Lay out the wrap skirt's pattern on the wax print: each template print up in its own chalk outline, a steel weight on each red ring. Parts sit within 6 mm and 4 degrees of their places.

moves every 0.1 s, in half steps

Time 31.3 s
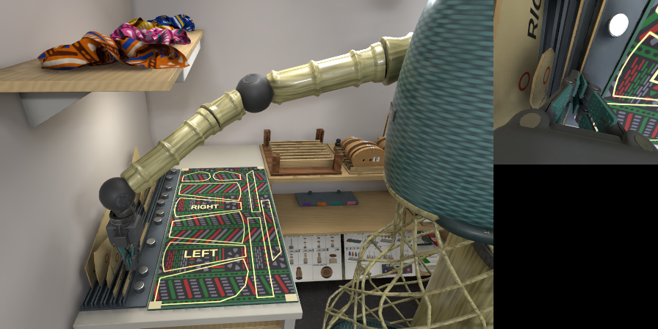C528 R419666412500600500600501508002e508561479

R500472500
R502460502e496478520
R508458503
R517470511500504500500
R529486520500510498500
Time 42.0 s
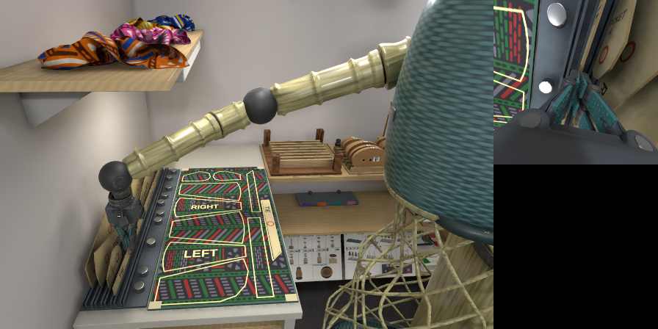C528 R412662429499600500400499492002e512573489

R526470526500500498500e507494559
R545488546500500496500e518502580
R565498567501500492500e526504598
R580500582499500488500e534504609
R587502589499500484500e540504607
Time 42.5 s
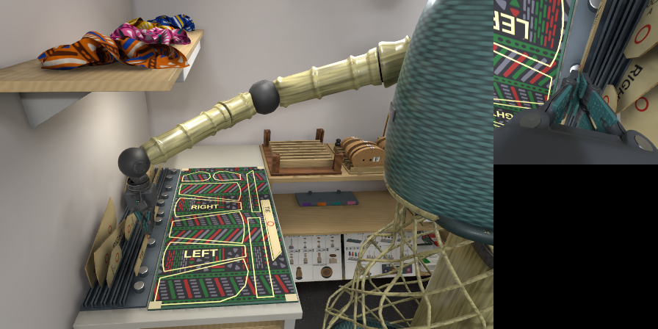C528 R424658441502600501400502493002e518572513

R589500593502500480500e544502600
R591502593502500478500e545500592
R589502593502500478500e547498588
R589502595502500480500e551498586
R591500595500500480500e552496582
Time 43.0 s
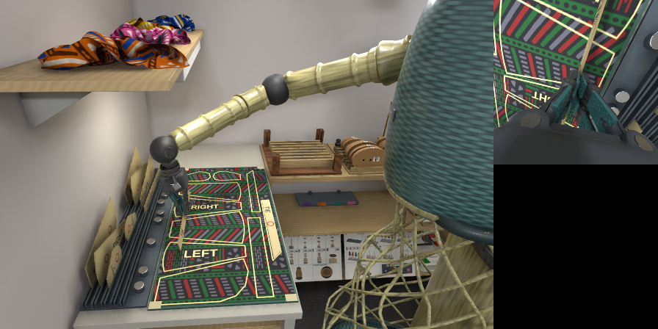C528 R450658468519598502402519493002e531572539

R591502595500500480500e556496579
R589504593502500478500e559496573
R589508591502500478500e557496567
R589512591502500480500e557496563
R591516591502500480500e559496561
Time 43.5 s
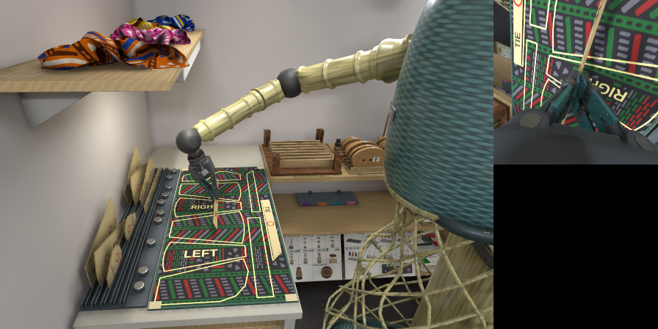C528 R474660493535594503407535493002e547571559

R591516593502500480500e560496557
R591516593502500480500e564496555
R589514593502500480500e562492551
R586516587502500480500e559494545
R576516578501498482500e553496536
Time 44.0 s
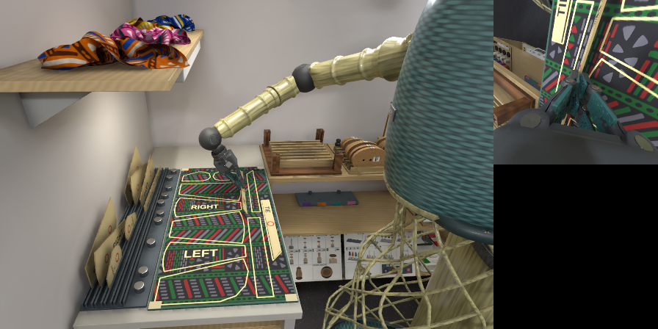C528 R498664518550586504414551494002e564569574

R559516561501498486500e538498525
R541512541501500490500e525498516
R522508522e515500509
hold
hold
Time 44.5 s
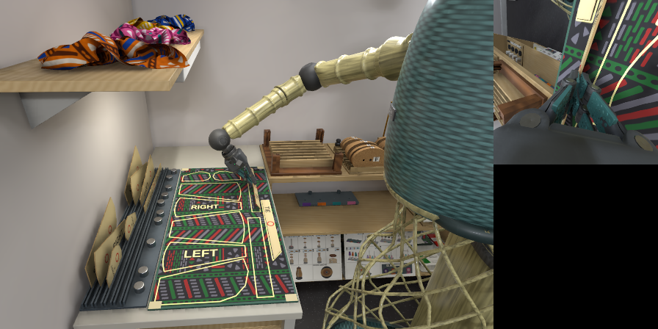C528 R508667528557582504418557493002e571569578

R500500500
R500500500
R498500498
hold
hold
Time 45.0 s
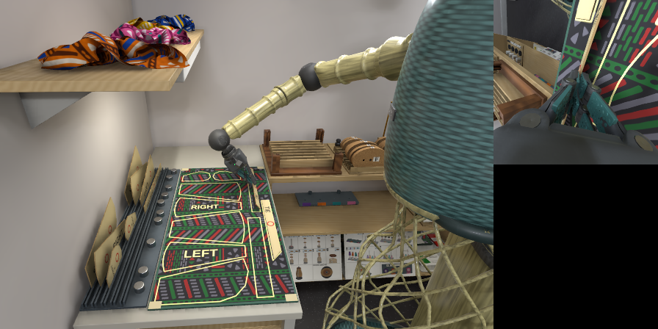C528 R508667528557582504418557493002e571569578

hold
hold
R500506498
R500512498
R500510498
R500504498500500500510
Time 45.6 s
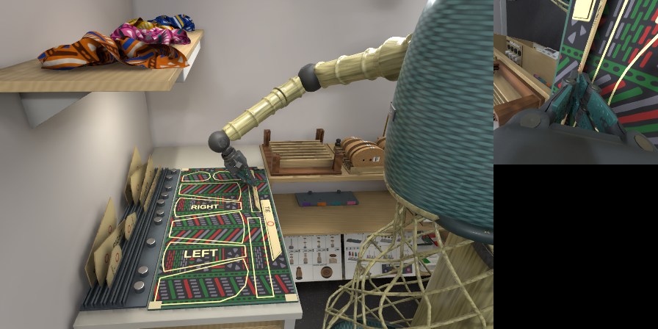C528 R507669528557582504418557493002e570569577

R502502498500500500509
R502500500
hold
hold
R494500498
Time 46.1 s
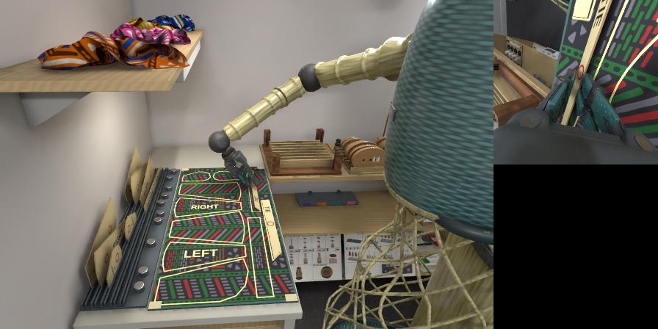C528 R508669528557582504418557493015e570569577

R488500497
R482498497
R478498498
R476494498e489504491
R478488498
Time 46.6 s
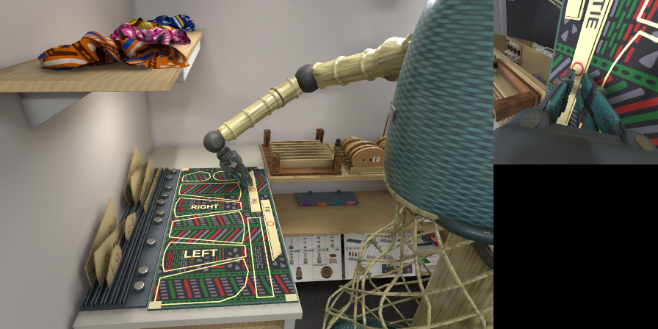C528 R502668528557582504418557493015e567570575

R482480497
R488476497
R492482495
R490488493500500502497
R476488478500500506500
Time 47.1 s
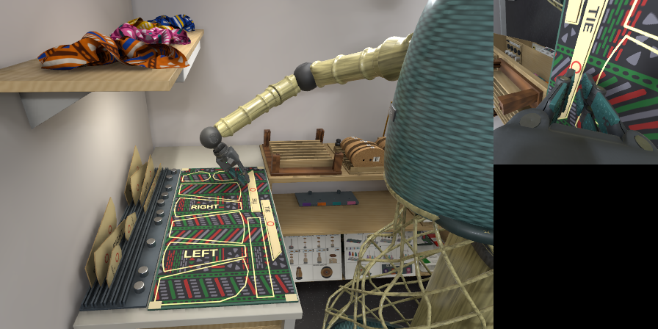C528 R499664526556583504417556493015e565568574

R455482460499500510500e475502482
R429478436499500514500e458504469
R412476423499500518500e445502458
R402472414500500522500e438498451
R399472412500500522500e438496447
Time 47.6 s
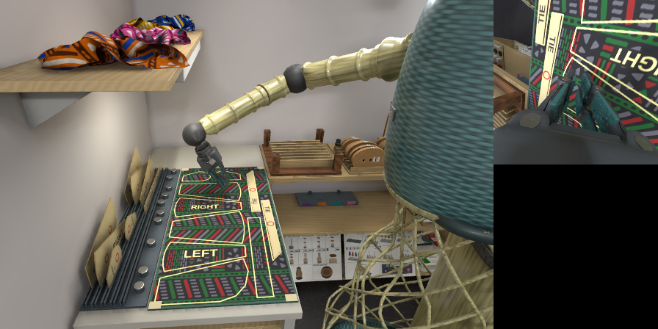C528 R477657508542590503410543493012e553568565

R399474410498500522500e438498443
R397474410498500524500e439496439
R397474408498500524500e439494435
R397474408498500524500e441496431
R397478410498500524500e441496427
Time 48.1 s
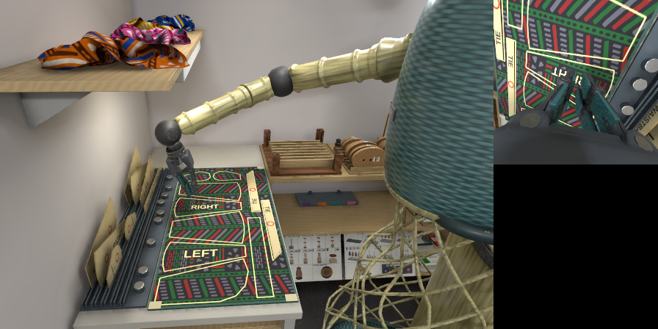C528 R449650483524597502403524492012e535567547

R399484410498500524500e444496423
R399490410498500524500e446500418
R397494410500500524500e449500410
R396498414500500522500e449500402
R398500416498500520500e452498396
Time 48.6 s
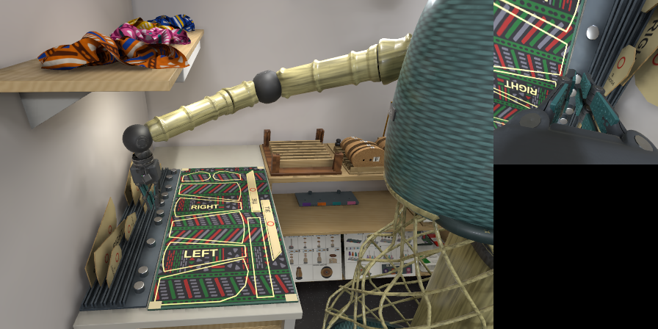C528 R424648461507600501401507492012e520566523

R407500431499500514500e458498394
R420498450501500510500e466496399
R444500472
R469500488
R486500499500500504500
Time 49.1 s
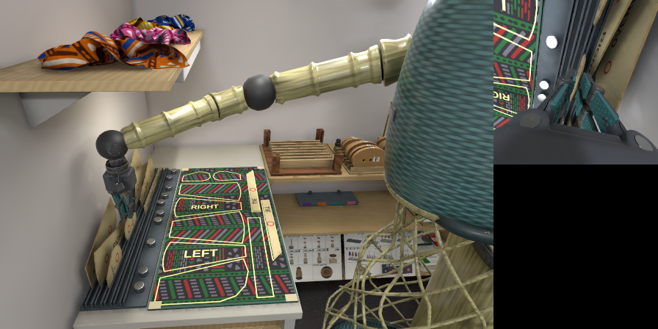C528 R406648449501600500400501492012e512565499

R492500501
R496500502
R496500498
hold
hold
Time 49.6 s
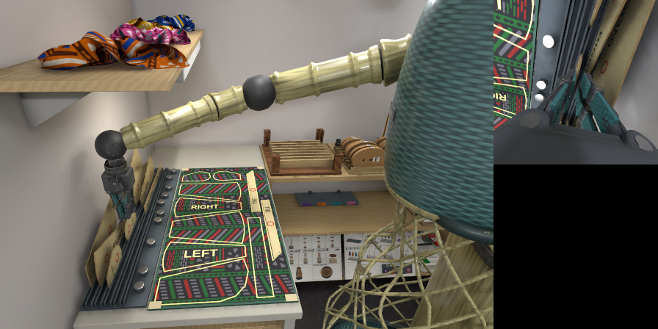C528 R404648449499600500400499492012e512565498

R502498504500502500500
hold
R500500502
hold
R500502498
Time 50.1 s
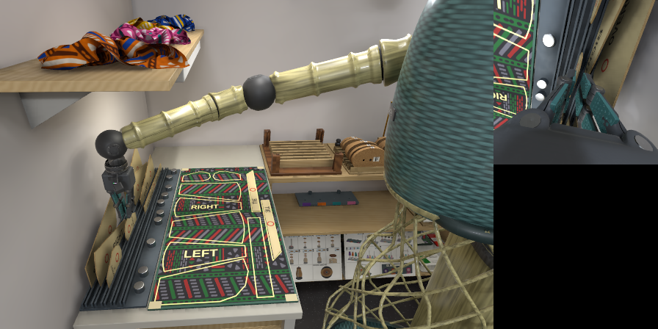C528 R404648450499600500400499493012e512565498

R502516500
R502532500
R502534500
R502524496
R502514498
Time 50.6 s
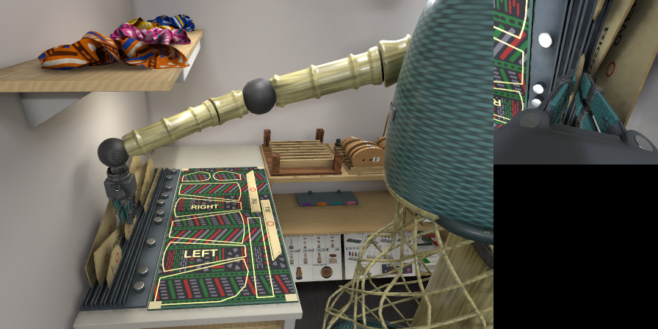C528 R405655450499600500400499493012e512568496

R502508498502500500488
hold
hold
hold
R500498498
R500486498
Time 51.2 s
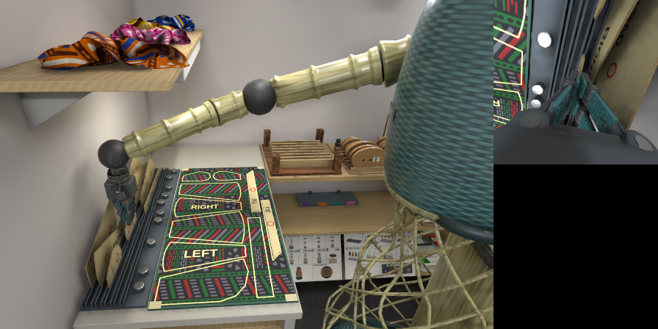C528 R405656449499600501400499493002e512568495

R502472500e501494514
R504460504
R509458511
R518468525498504498500
R529488542498508494500e516500555
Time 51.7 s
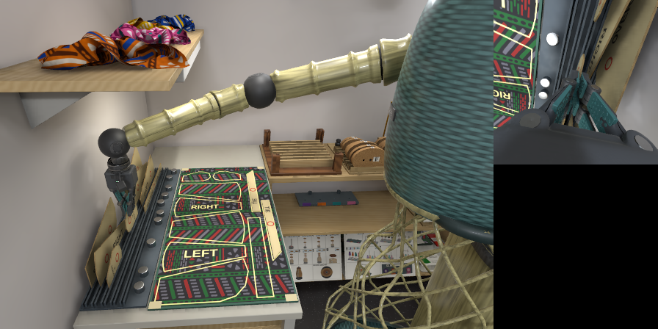C528 R407647452499600501400499494002e513564504

R541500563499516490500e523508566
R550502580499526486500e524506572
R553500590498536480500e529504570
R555500593496544476500e531508565
R555502597494546475500e535510567
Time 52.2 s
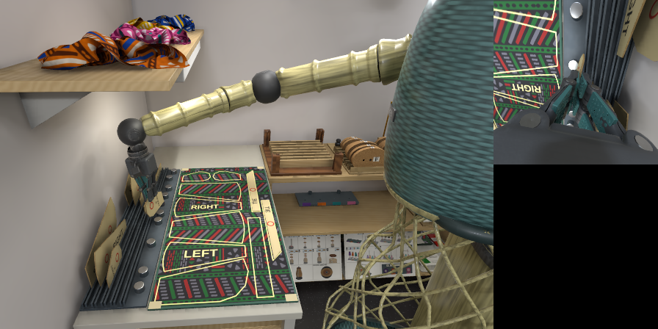C528 R420647473513599497403513521002e520566523

R556504601494546475500e539514567
R558506603490546477500e546514574
R560504605488546477500e552514576
R564506607486546479500e560518581
R564510607486546479500e566520577
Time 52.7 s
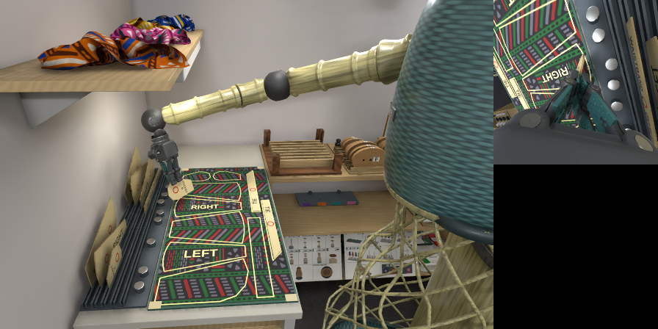C528 R436648500527594479425535556002e534570543

R566512607483546481500e572520578
R570516608481546483500e582522579
R574518610481546486500e592522581
R576522610479546486500e597524574
R578524606477546488500e601524570
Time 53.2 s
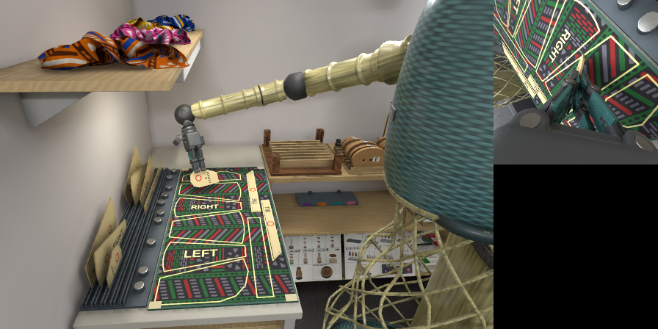C528 R455653530526584452460555573002e556576565

R580524605477544490500e605520566
R579522598479542492500e606516558
R573520590480540494500e599514548
R557518567484530497500e576510534
R541514545490520499500e552508522
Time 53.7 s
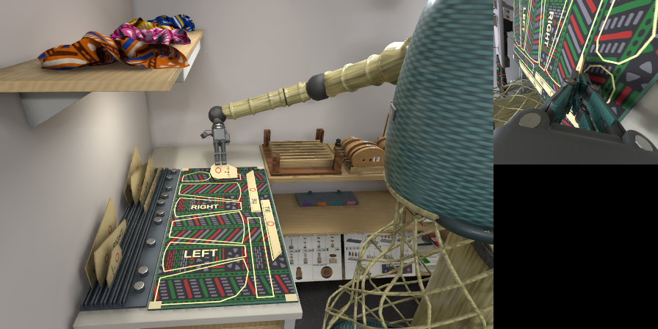C528 R474659555508571430491570571002e582580579

R520510522494510500500e527504510
R508504507e508502503
hold
R500500498
hold
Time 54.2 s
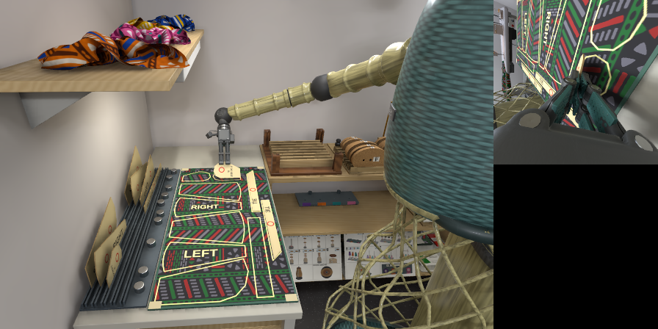C528 R477660558505569428494572569002e586581580

hold
R498498498
hold
hold
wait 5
R500504496
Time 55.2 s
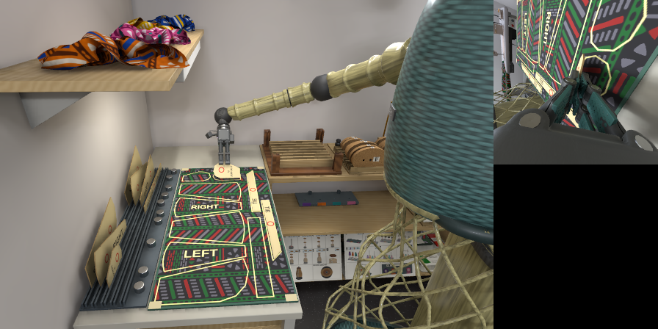C528 R477660558505569428494572569002e586581580

R500508494
R500508496
R498506498502500498514
hold
R500498498500500500500
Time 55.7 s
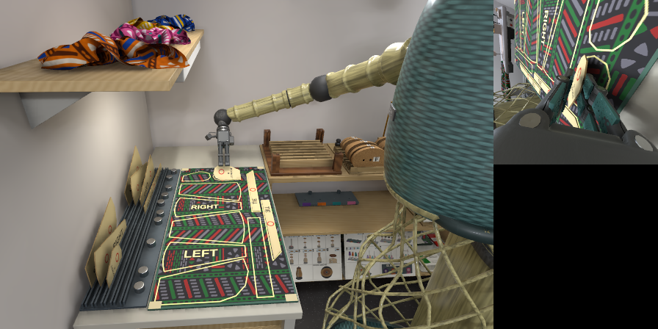C528 R476662557506570429494572570020e584581580

hold
R502500500
R500508506
R497516514
R497524518
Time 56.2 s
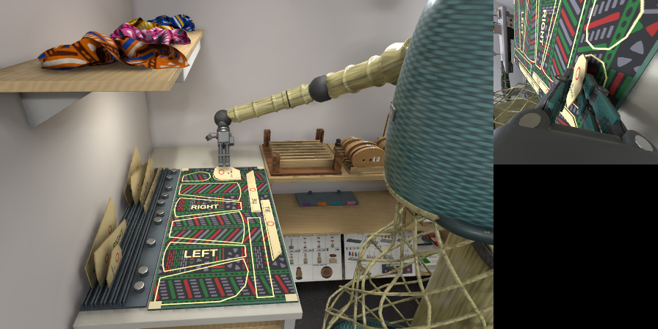C528 R476664559506569428494572569020e584582579

R498528520
R500520526
R497506534e487506491
R497494538e488502493
R498488532
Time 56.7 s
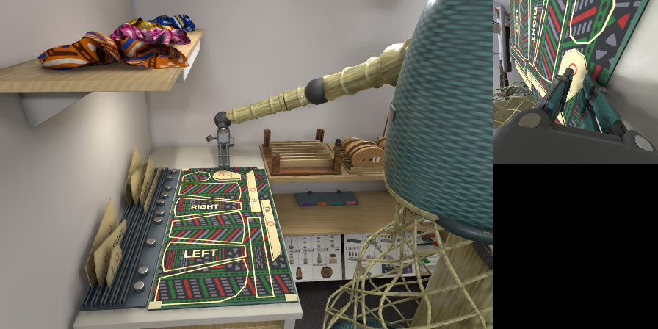C528 R476668567506569428494572569020e580583576

R498478522
R499474512
R498476504502498500500
R492484495502496500492
R481484486506488498500
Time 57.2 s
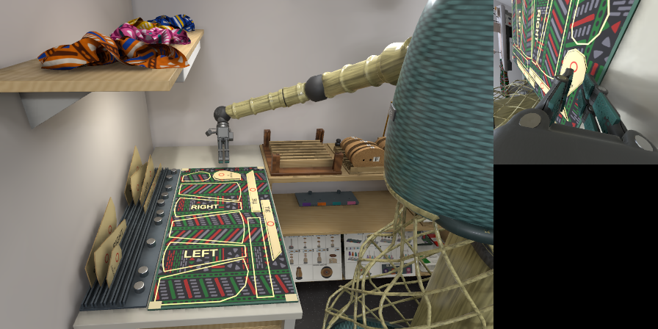C528 R475662570507570429493571570019e578580577

R466476477512476497500
R445466464518464497500e415478459
R431464453524454498500e394470444
R424462446528448498500e387464431
R420460446530448500500e389462425
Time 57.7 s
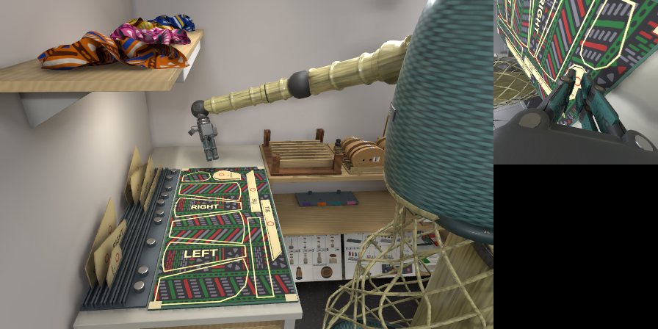C528 R460655561529580448469559575012e556574565

R422462446530446504500
R424462446527446508500
R422464444527446510500
R422464442527446512500
R424466444525446516500e452466450
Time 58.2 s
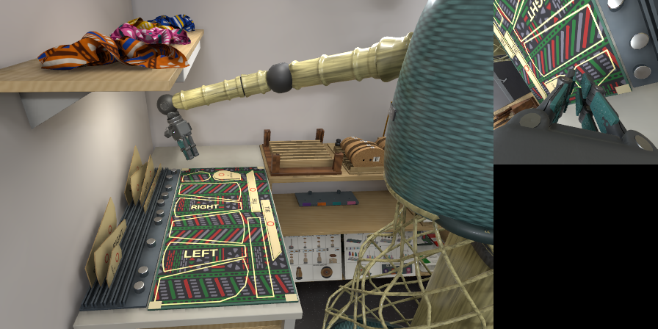C528 R439645547539591487431538562012e534563547

R426466446523446518500e461472457
R430474448521448520500e471474466
R430482448518448521500e472476470
R430490448516446523500e484482479
R430494448514446525500e485488483
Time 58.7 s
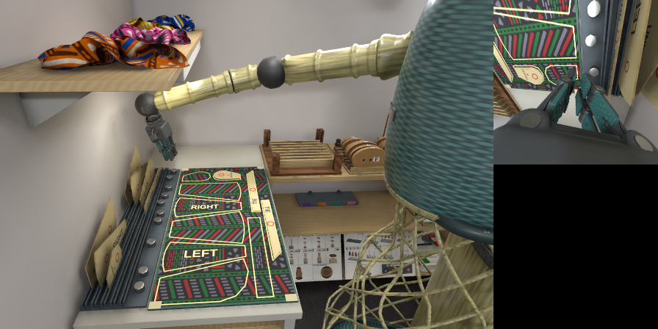C528 R420639533520596519404514526012e525556537

R430498450510452525500e485492481
R431500455508460521500e486496473
R437500463505470516500e481500466
R444500470503480510500e477504456
R463500485502492506500
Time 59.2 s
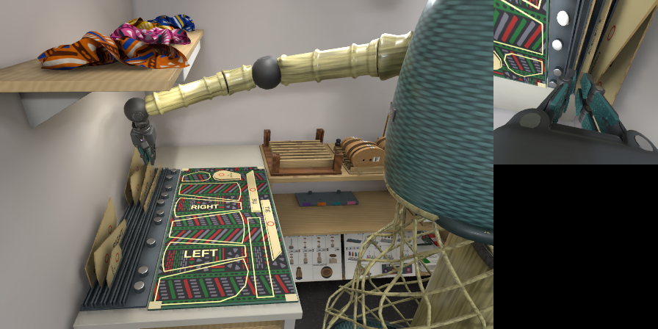C528 R403639522497596528400499493012e519555528

R481500492
R490500499
R494500498
hold
hold
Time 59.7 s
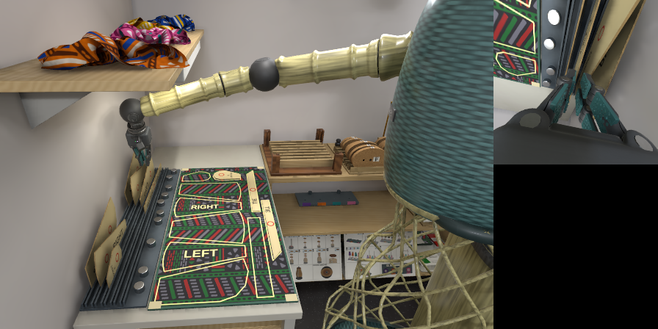C528 R399639521495596528400497493012e518556524

R500500500
hold
hold
hold
R500516502
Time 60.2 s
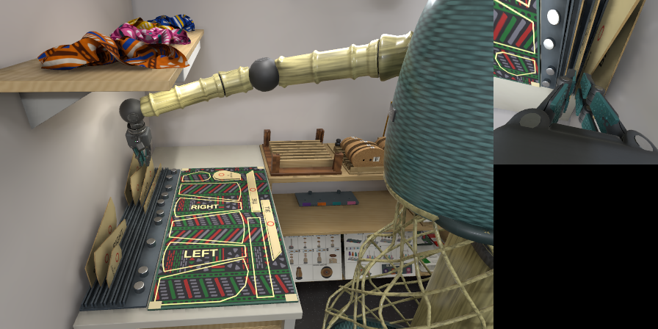C528 R399639521495596528400497493012e518556524

R500534502
R500550500
R498552500
R500540500
R504524498
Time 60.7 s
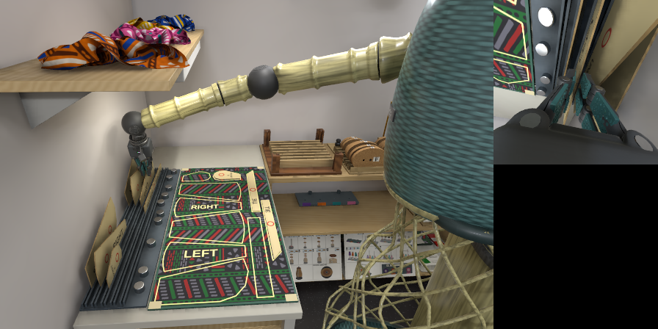C528 R399651521495596528400497493012e517561518

R504512498500500500500
R502506500500500500488
hold
hold
R500498498
R500496498
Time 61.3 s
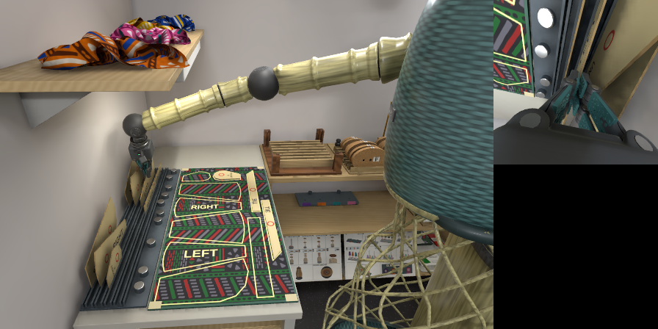C528 R400653521495596528400497492002e517562518

R500486498
R500470500e503490514
R500448500e502480522
R502436498e506470531
R509444489500498498500
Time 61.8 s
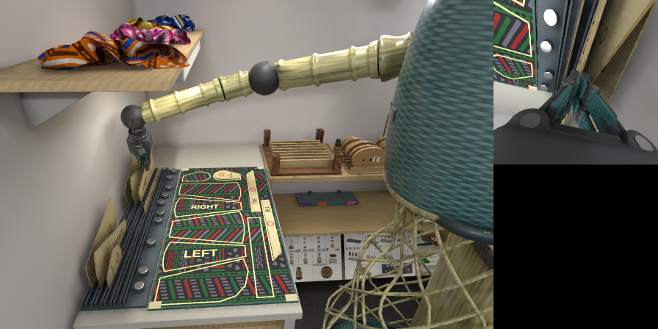C528 R400643521495596528400497493002e518558523

R518462477
R529482456500492494500
R539494443501484488500
R546500427501472482500e500500504
R549500416504464476500e497502492
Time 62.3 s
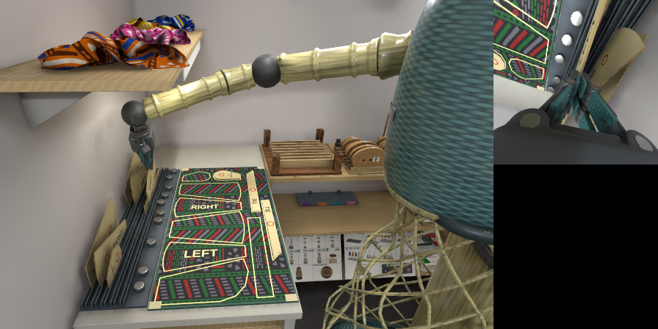C528 R408638509499596529402505480002e520554529

R551502408508458473500e488498477
R549502406510456473500e481494466
R552504400512456473500e483496463
R554506398514456473500e481496456
R558510396516456475500e480498452
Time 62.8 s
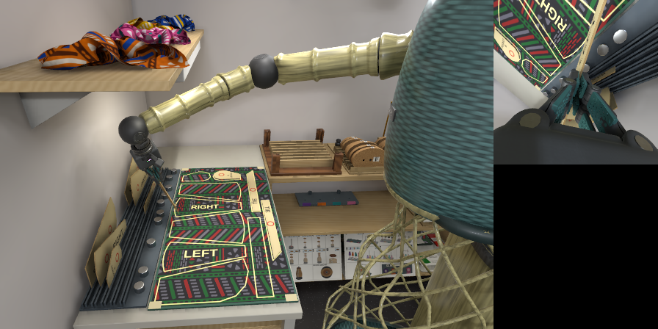C528 R422639484507591540421530446002e516553522

R561510392520454477500e478500446
R565516389522454478500e477502438
R567522389522456480500e477504432
R571530391523456482500e481506430
R574534393525456484500e475484414
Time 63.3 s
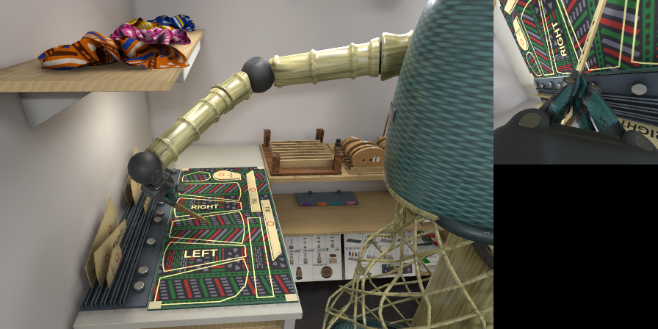C528 R440644455502580559457554428002e510553506

R578538394525456488500e468460393
R578536396525458490500e474468390
R582538404525460492500e486498401
R577538416525462494500e495516411
R559534436518470495500e498518426
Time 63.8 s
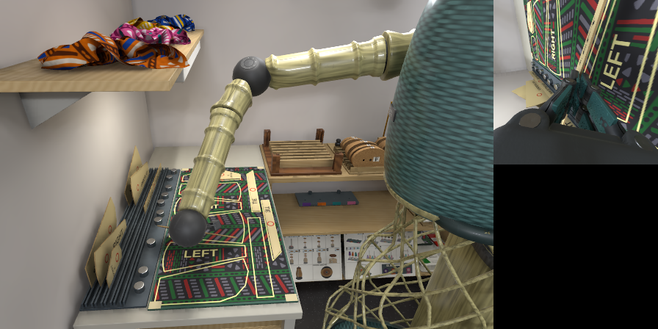C528 R461655429481565574490574433002e505549479

R540526455512480497500e500516446
R520516475e502514474
R507506490502498500500
R502504500
hold
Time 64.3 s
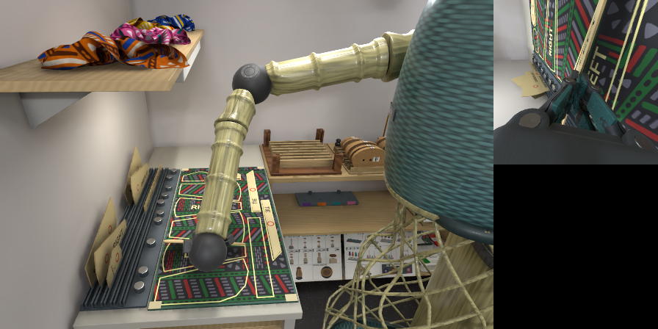C528 R467659422475560576497578437002e506552471

hold
hold
hold
hold
R500500502
hold
